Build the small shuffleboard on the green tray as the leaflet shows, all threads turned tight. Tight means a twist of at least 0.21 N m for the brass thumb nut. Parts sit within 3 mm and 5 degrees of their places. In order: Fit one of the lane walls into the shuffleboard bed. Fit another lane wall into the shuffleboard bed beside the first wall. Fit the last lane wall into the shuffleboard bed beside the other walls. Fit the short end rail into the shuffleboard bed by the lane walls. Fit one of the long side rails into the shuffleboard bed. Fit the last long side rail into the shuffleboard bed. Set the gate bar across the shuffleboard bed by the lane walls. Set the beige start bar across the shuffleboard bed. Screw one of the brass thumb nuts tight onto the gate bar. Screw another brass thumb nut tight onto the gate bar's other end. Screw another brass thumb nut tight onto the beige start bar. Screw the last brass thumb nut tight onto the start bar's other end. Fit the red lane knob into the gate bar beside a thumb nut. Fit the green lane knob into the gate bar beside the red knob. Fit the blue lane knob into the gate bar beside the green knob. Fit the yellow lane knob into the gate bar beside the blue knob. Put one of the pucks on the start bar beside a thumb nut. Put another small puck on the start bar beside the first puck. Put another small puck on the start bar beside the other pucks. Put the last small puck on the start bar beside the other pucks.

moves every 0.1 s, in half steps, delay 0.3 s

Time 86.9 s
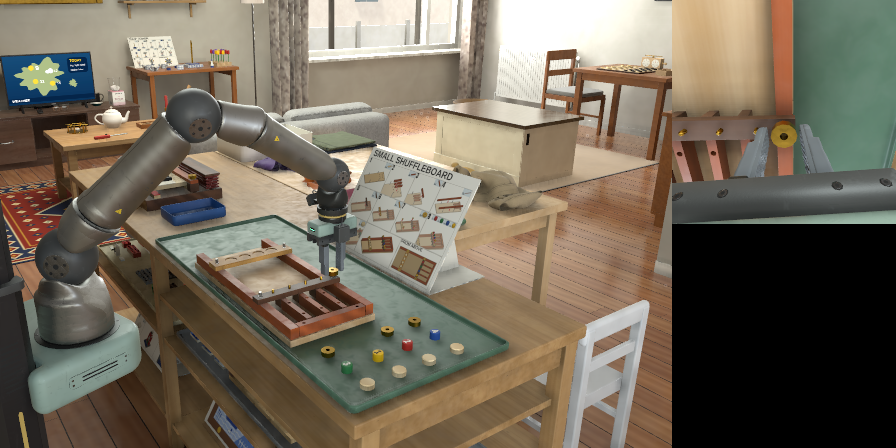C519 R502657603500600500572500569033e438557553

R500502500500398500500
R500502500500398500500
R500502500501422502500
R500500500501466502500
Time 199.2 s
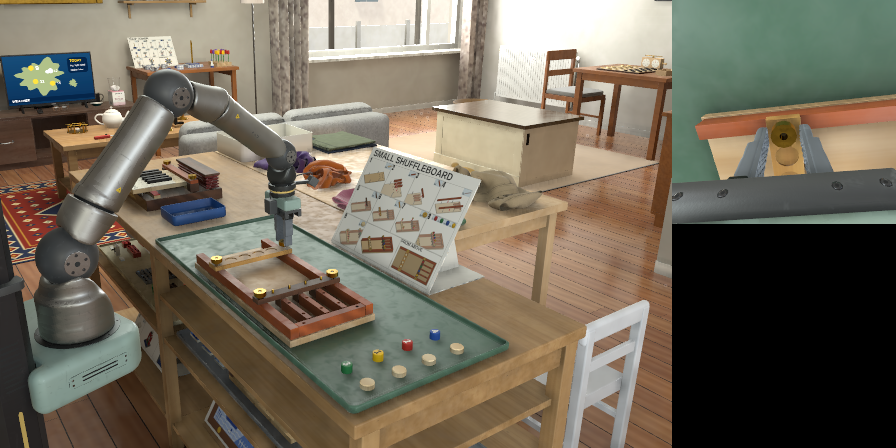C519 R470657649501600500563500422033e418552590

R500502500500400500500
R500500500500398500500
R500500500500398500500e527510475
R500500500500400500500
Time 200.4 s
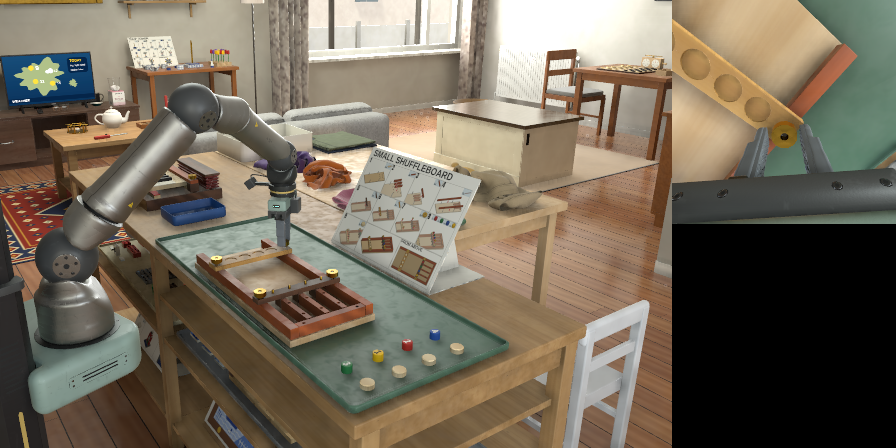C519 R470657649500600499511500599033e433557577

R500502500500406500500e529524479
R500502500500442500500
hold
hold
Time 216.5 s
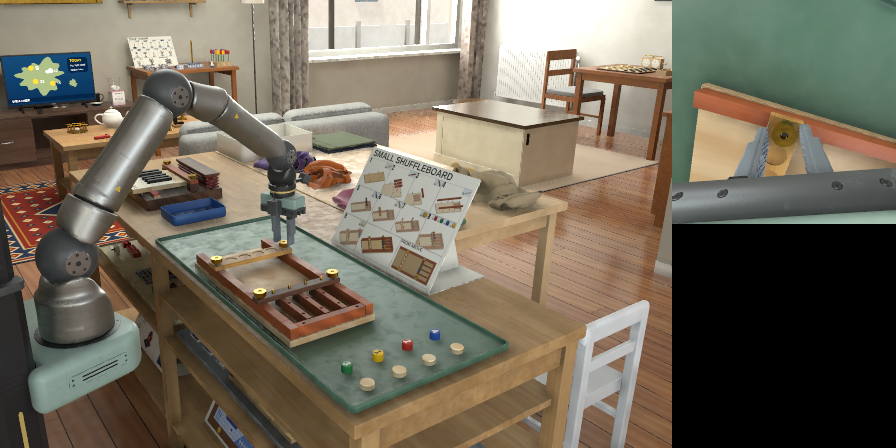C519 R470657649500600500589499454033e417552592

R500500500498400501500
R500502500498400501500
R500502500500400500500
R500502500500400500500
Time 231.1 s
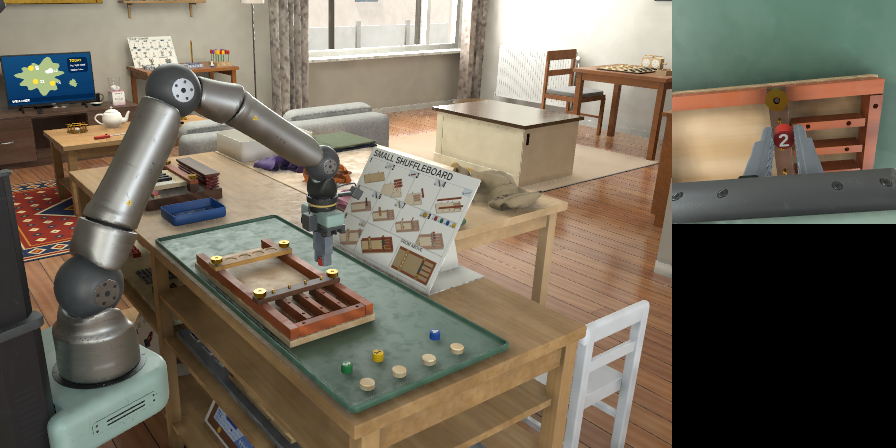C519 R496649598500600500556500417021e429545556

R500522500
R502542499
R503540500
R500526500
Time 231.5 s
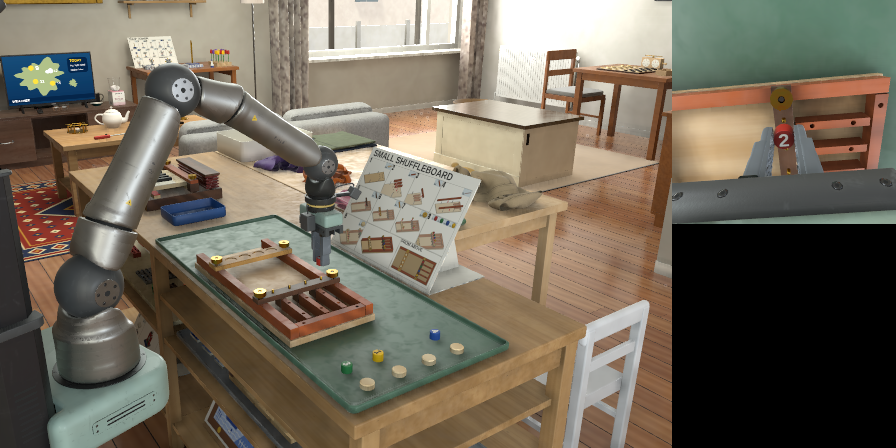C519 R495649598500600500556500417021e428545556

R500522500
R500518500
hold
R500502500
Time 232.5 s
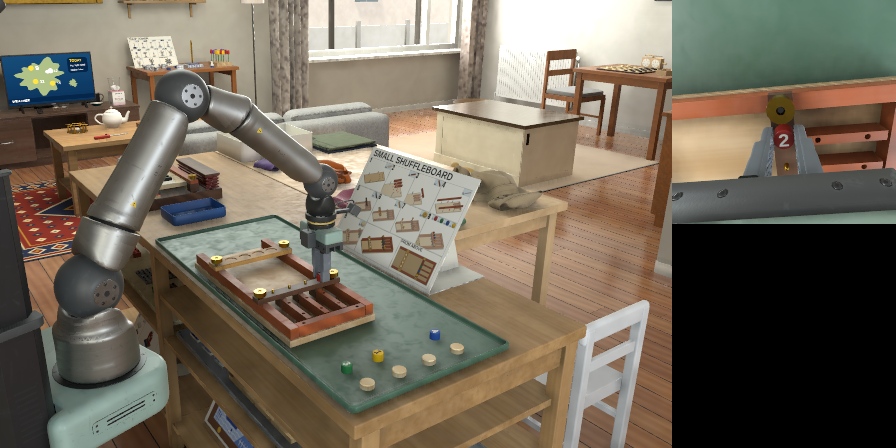C519 R495659598500600500556500417021e432548559

hold
hold
hold
hold
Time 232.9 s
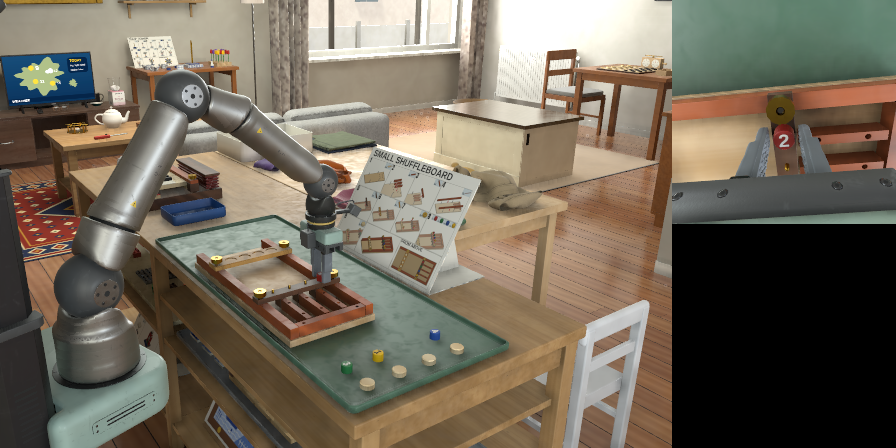C519 R495659598500600500556500417031e432548560

R502470493
R503446480
R509456444
R515480412500500500507
R517492395
R518496393
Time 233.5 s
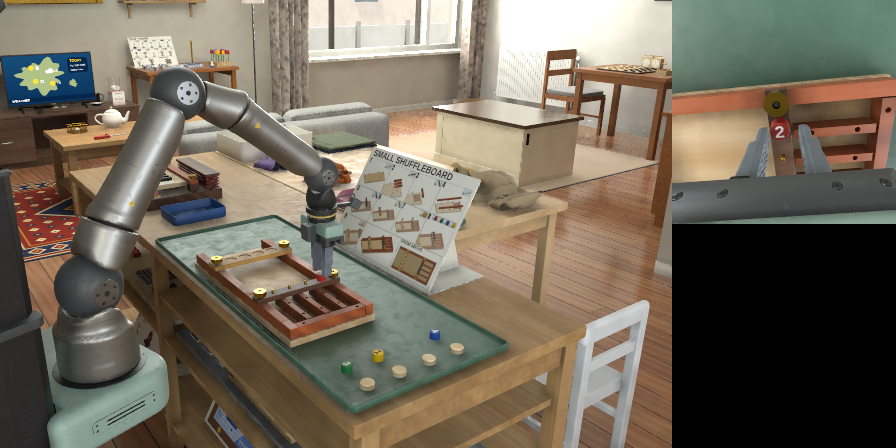C519 R496653596501600500556500417031e430546557

R518500393
R518500393
R518500393
R518500393
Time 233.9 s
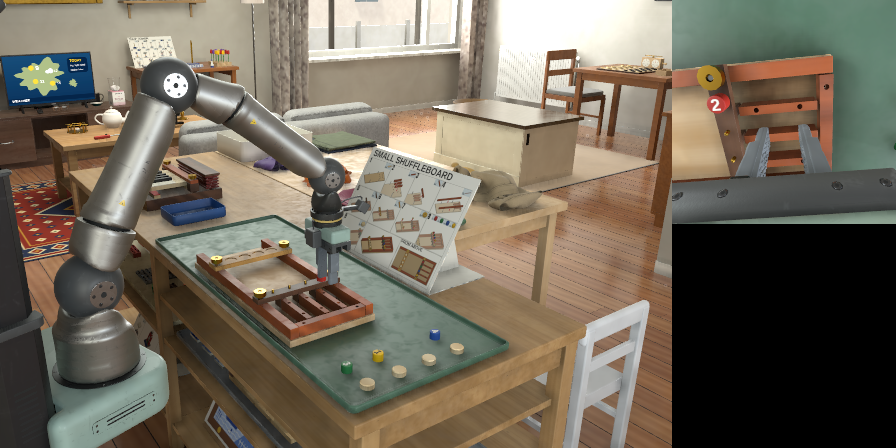C519 R500650575501600501556500417031e429541546

R517504395
R516510397498500501500
R515522399
R516534407
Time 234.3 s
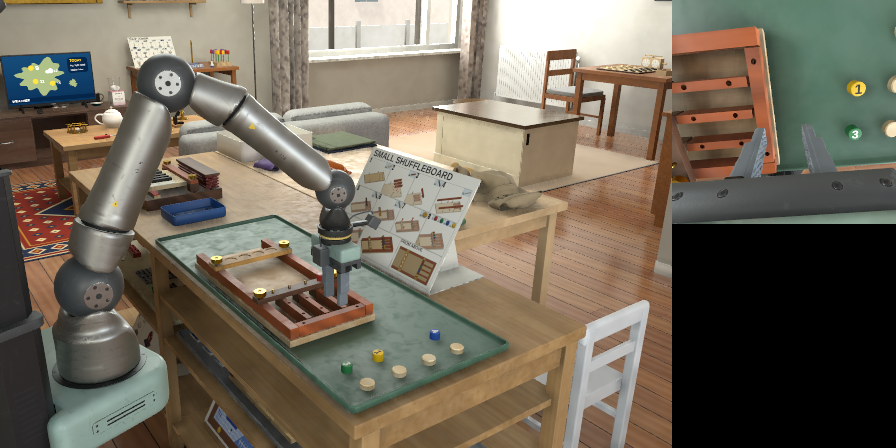C519 R504650550501600501556500417038e431539538

R513546433
R507552462
R502534486
R499510496
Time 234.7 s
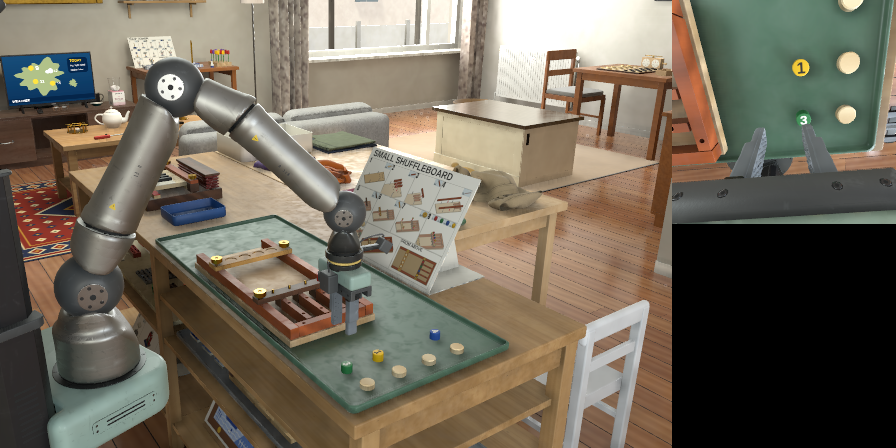C519 R508655528500600500556500417038e437541532

hold
hold
hold
hold
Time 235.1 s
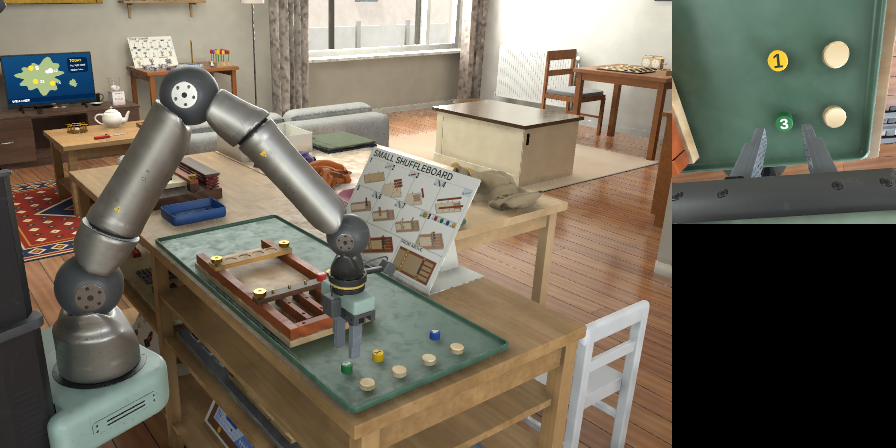C519 R509662523500600500556500417038e442543531

hold
R501500502
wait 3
R500524500
R499548498
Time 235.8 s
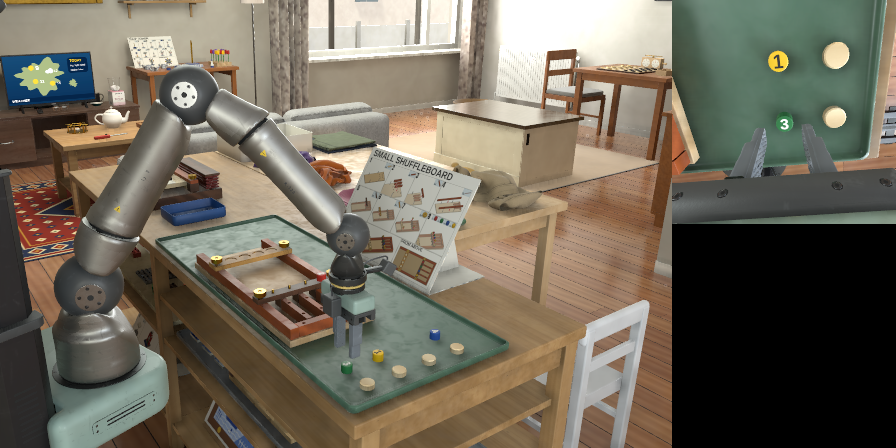C519 R509662523500600500556500417038e442543531

R500548500
R500532500
R500516500
R500506500
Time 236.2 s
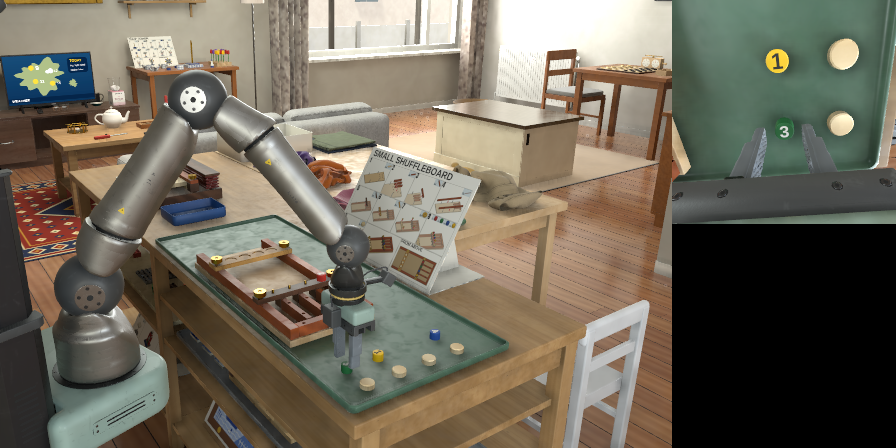C519 R509669523500600500556500417038e445545532

hold
R500500500500500500462
hold
hold
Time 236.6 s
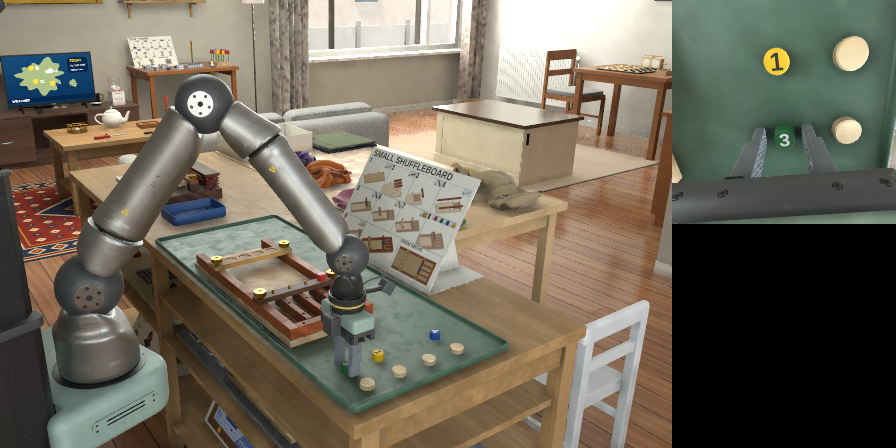C519 R509672523500600500556500417038e448547532

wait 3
R500466503
R496432508
R491416524
R489416545
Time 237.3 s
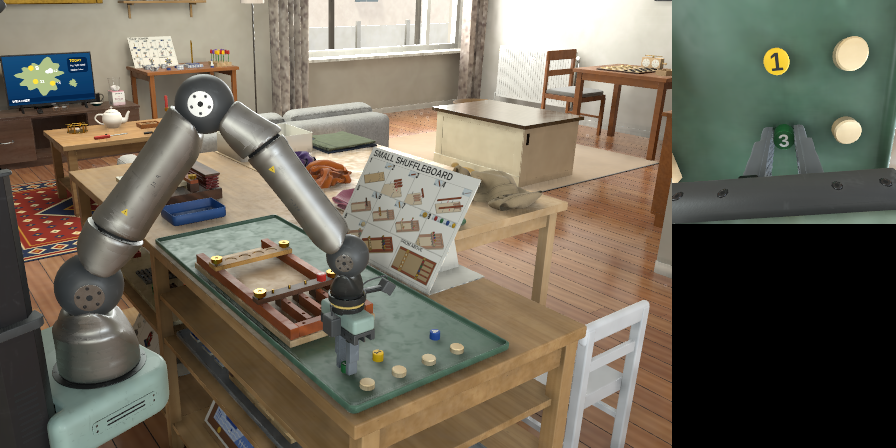C519 R509672523500600500556500417021e448547532

R480428567
R473450585
R470472597
R469486600
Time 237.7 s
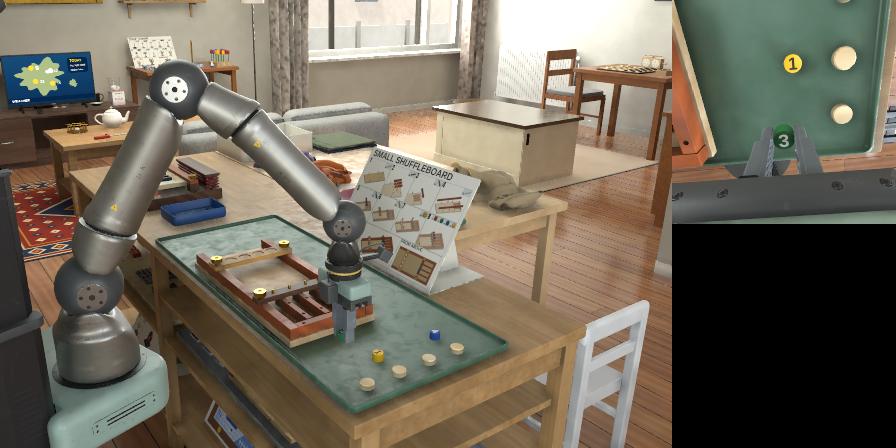C519 R507655529500600500556500417021e436540532

R469494603
R469498603
R467500604
R467502604
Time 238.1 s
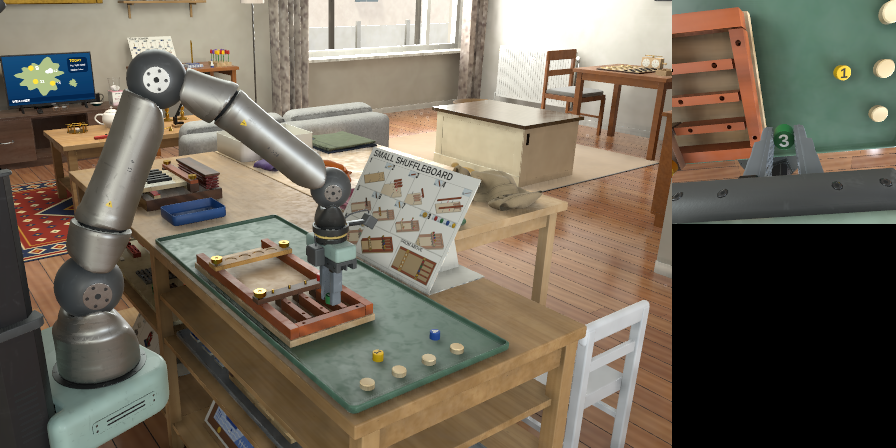C519 R500647549500600500556500417021e427537535

R469502603e491510542
R471504599
R474510583
R480512564
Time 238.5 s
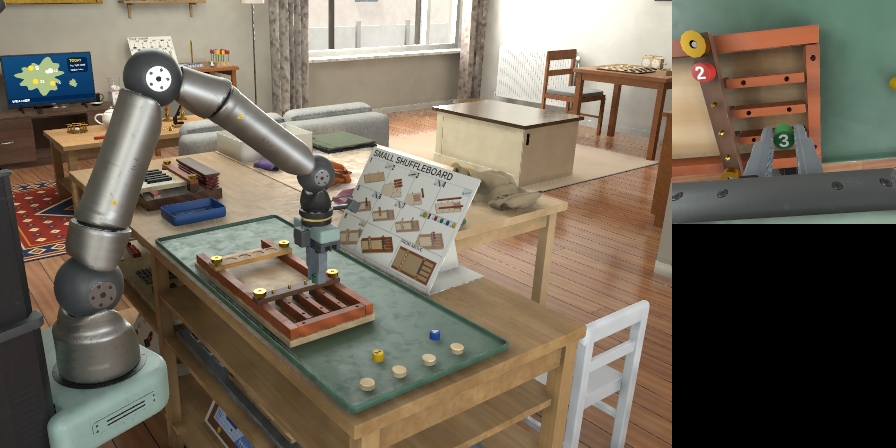C519 R493647572500600500556500417021e424538542

R489508535
hold
hold
hold
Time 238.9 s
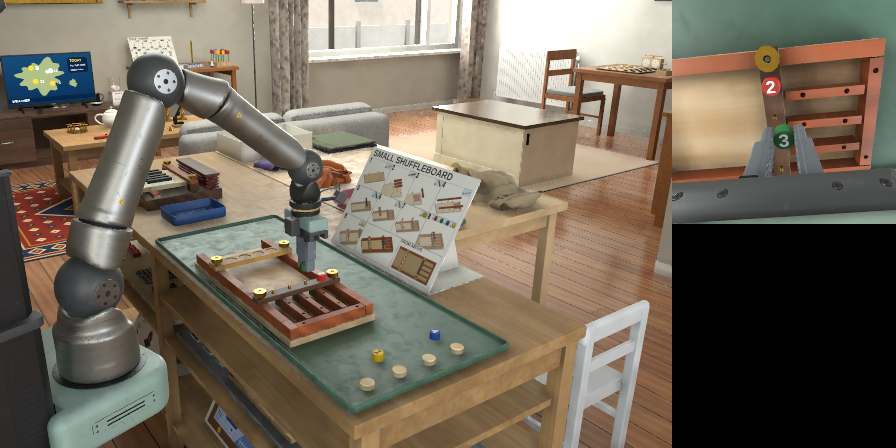C519 R487649591500600500556500417021e423540550

R503520500500498500500
R503540500
R502540499
R500528500
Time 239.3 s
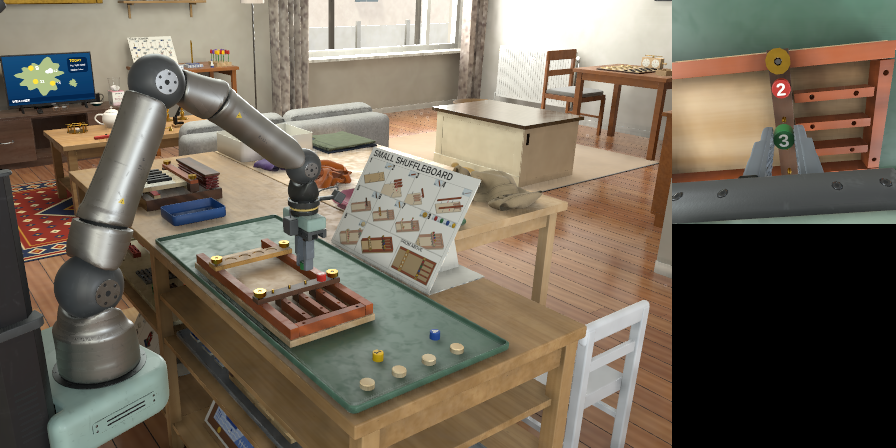C519 R486649592500600500556500417021e423541551

R500522500
R500516500
R500508500
hold
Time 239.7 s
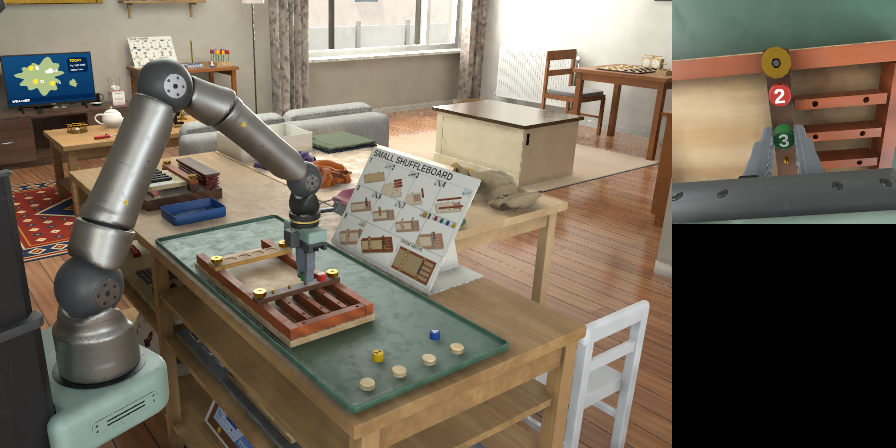C519 R487657592500600500556500417021e426543554

hold
R500502500500500500510
hold
hold
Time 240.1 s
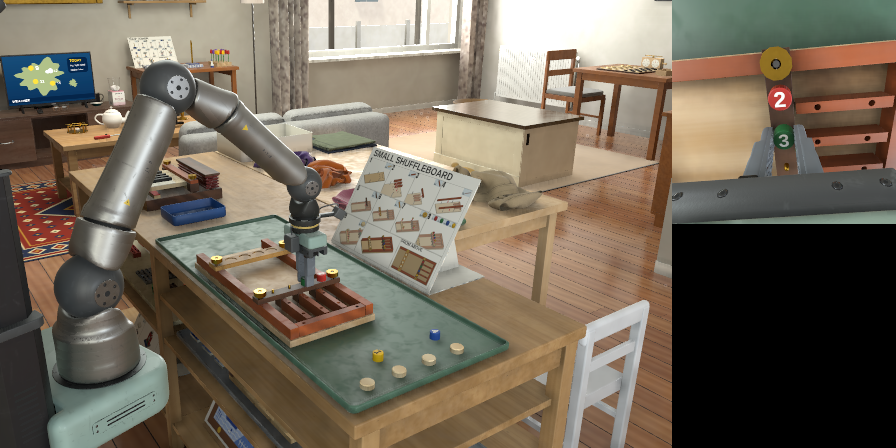C519 R487659592500600500556500417021e427544555

hold
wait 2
R502472499
R511446494
R541456478
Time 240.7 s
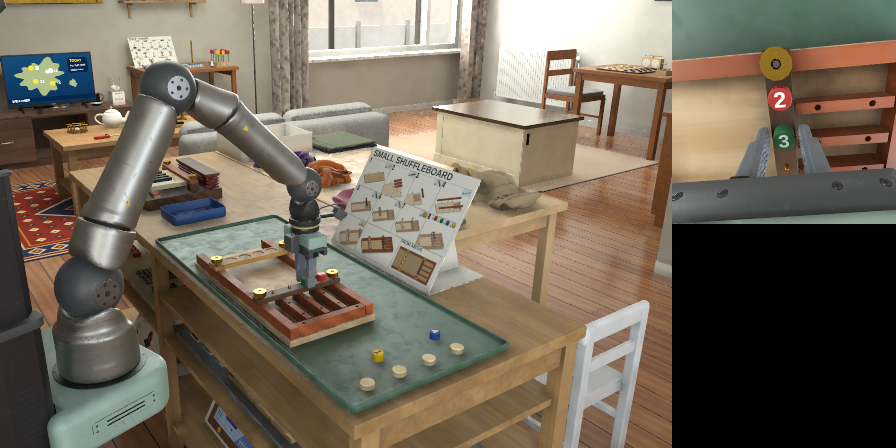C519 R487659592500600500556500417031e427544555

R572480459500500500507
R584492453
R584494453
R586500452
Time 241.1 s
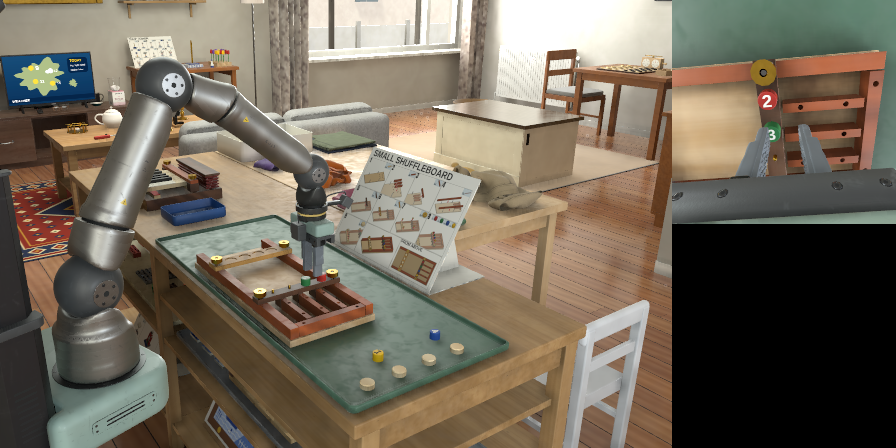C519 R493651589500600500556500417033e426542552

R588500450
R587500453
R586500454
R586502452
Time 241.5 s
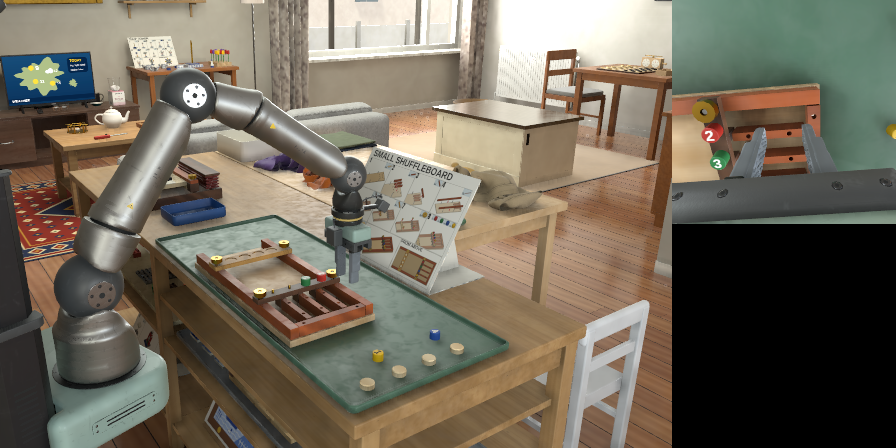C519 R512650578500600500557500418038e437547551

R586502452
R584506453
R583512454
R581524455
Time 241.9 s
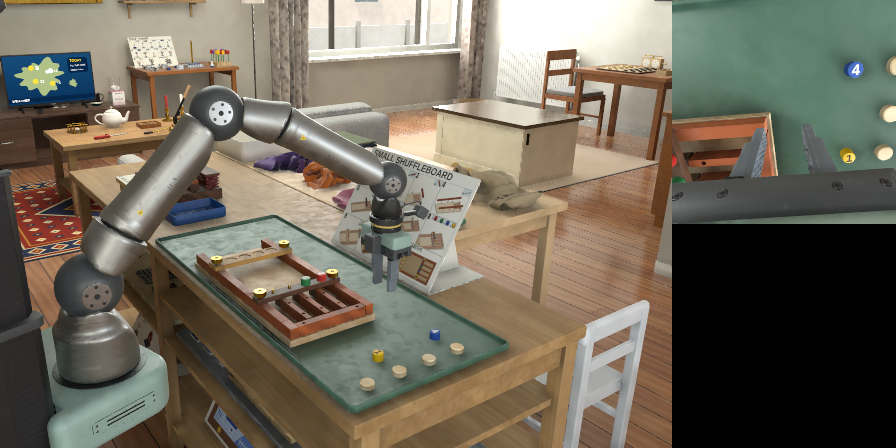C519 R532650568500600500557500418038e450554549

R572536459
R549546472
R527548485
R512530496
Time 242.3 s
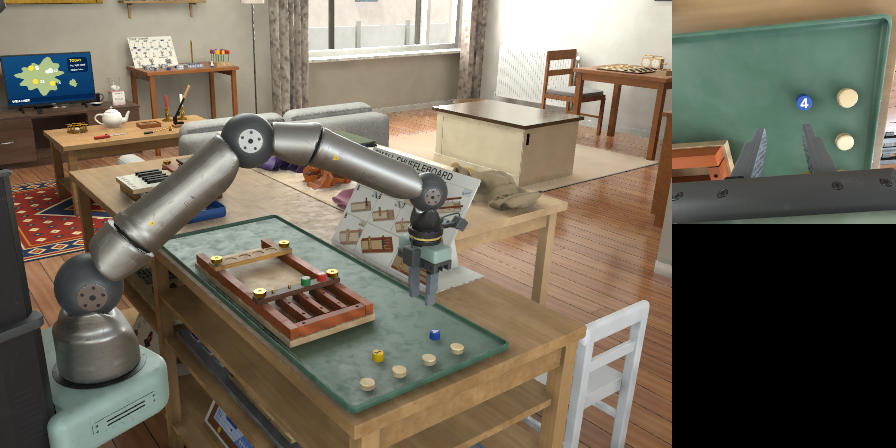C519 R550654558500600500556500417038e464566545

hold
hold
hold
R499524498498500501500
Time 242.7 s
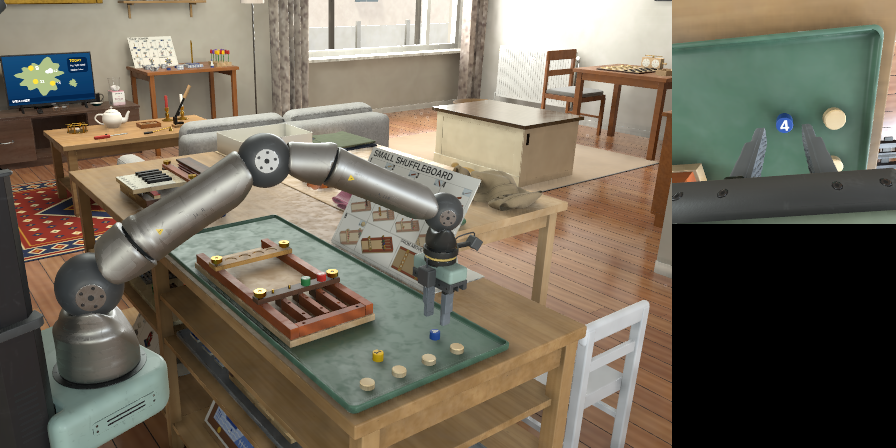C519 R556662555500600500557500417038e471575544

R496548495
R498550497
R499532498
R498516501
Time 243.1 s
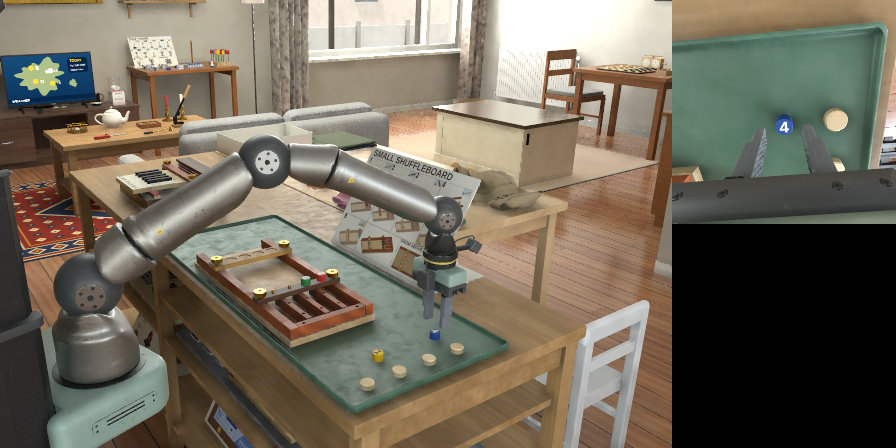C519 R556666555500600500556500417038e471576544

R500506500
hold
R500500500500502500462
hold
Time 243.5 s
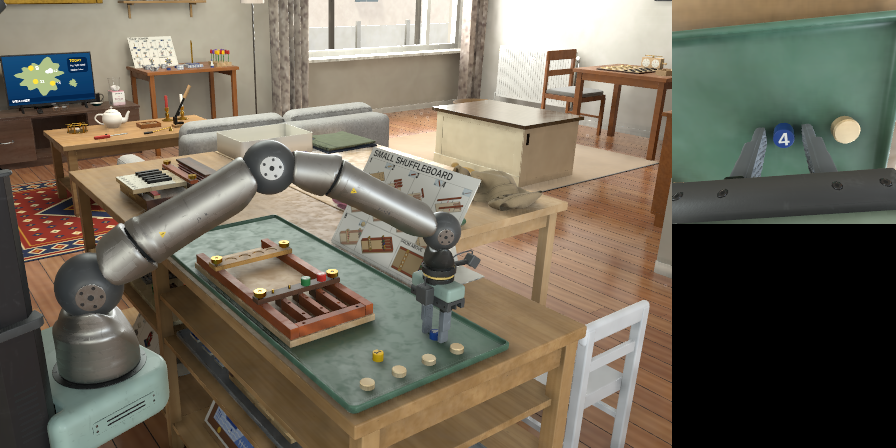C519 R555672555500600500557500417038e473578544

hold
hold
hold
hold
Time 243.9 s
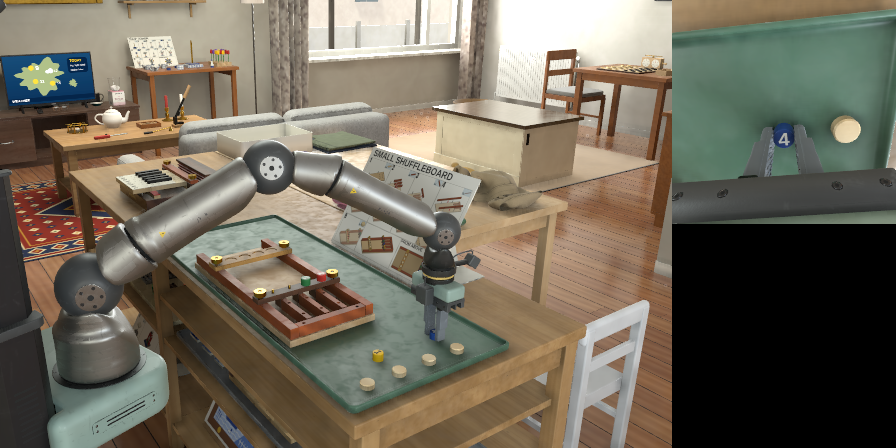C519 R555672555500600500556500417021e473578545

R498468501
R492434503
R476414511
R457416519
R436428527e437432516
R420448534
